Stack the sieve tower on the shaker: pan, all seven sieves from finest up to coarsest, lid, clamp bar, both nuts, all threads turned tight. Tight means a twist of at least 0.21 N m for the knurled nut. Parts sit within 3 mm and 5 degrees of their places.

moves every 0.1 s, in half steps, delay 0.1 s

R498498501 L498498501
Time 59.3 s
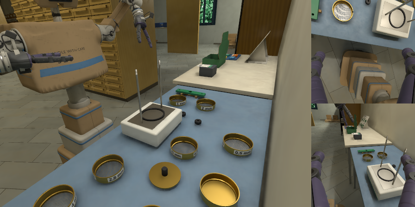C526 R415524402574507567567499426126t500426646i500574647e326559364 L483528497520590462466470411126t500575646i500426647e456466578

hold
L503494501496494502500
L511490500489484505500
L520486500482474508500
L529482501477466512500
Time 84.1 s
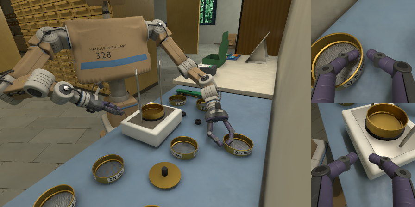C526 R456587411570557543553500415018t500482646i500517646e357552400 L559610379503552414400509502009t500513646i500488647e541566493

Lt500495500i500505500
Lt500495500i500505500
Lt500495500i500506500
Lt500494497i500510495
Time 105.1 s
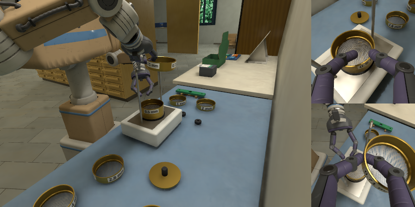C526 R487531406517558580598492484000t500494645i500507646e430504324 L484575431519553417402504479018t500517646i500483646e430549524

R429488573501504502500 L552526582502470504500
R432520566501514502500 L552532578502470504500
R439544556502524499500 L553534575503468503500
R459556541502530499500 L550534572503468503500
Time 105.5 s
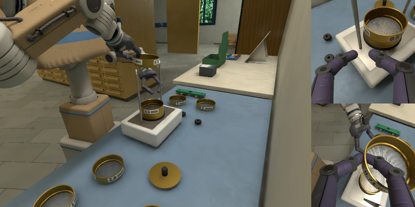C526 R473535421525558578596493474000t500494645i500507646e426514326 L497582449536555425409501458018t500517646i500483646e425547531

R480562526503534501500e456572525 L547534569503470503500
R498566516503536501500e450572530 L541528561503476503500
R509564511500536500500 L529518542502484504500
R516566508499536498500 L514510522501490502500
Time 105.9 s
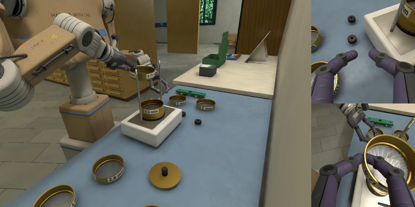C526 R472549425544557569586495449000t500494645i500507646e416529333 L506588462547557433418499443018t500517646i500483646e423547532

R522566506499536498500 L503502507
R527570502500538500500 L498498501
R527568502500536500500
R523560499499530498500
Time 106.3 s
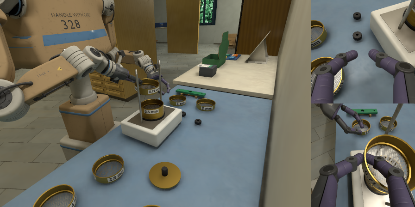C526 R478564426560557556570496428000t500494645i500507646e402542344 L507589463548558434419500441018t500517646i500483646e422547532

R516548497497522497500
R509528496497512497500
hold
hold
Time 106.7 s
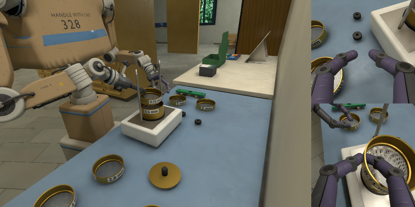C526 R481571425566558549562495422000t500494645i500507646e395546350 L507589463548558434419500441018t500517646i500483646e422547532

hold
R498498501i500460469
hold
hold
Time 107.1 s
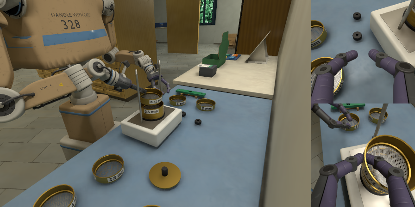C526 R481571425566557548562495422000t500494645i500506646e395546350 L507589463548558434419500441018t500517646i500483646e422547532

L497498497
hold
hold
hold
R497504499
